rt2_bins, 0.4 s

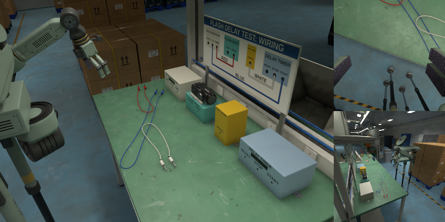R 480 311 293, 24 9 -97, 34 -94 0, 120. Base. Camera 381 -775 720, 30 79 -53, 92 -39 -7

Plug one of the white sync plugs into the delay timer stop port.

0 136 120 127 123 123 113 85 128 128 128
